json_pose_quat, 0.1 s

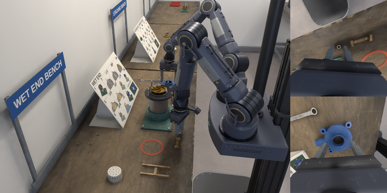R 423 -407 80, 0 0 -100, -99 10 0, 76. L 319 44 26, 0 0 -100, 42 91 0, 30. Base. Camera 269 1134 888, 17 -84 -52, -98 -18 -3
{"right": {"position": [0.423, -0.407, 0.080], "rotation": [0.001, -0.670, 0.742, 0.002], "gripper": 0.076}, "left": {"position": [0.319, 0.044, 0.026], "rotation": [0.001, -0.215, -0.977, -0.001], "gripper": 0.030}, "base": [0.000, 0.000, 0.000]}

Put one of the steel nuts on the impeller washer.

{"left": {"position": [0.320, 0.044, 0.020], "rotation": [0.001, -0.149, -0.989, -0.001]}}
